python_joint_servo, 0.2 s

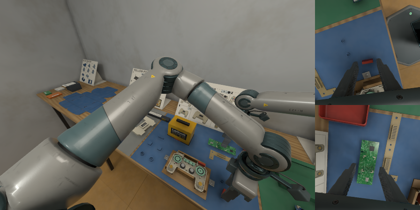R joints 109 31 -117 100 -77 71 -18, 615 -169 63, 0 0 -100, -99 16 0, 59. L joints 107 -9 -105 109 101 -69 5, 377 -160 51, 0 0 -100, -94 33 0, 47. Torso joints 604. Base. Camera 138 31 545, 77 31 -56, 38 -93 0
right.servo_j([1.905, 0.550, -2.046, 1.753, -1.338, 1.237, -0.313])
right.gripper.move(0.059)
left.servo_j([1.861, -0.155, -1.827, 1.910, 1.755, -1.199, 0.083])
left.gripper.move(0.047)
torso.move(0.604)
base.move(0.000, 0.000, 0.000)

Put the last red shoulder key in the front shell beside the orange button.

left.servo_j([1.824, -0.169, -1.866, 1.905, 1.710, -1.175, 0.118])
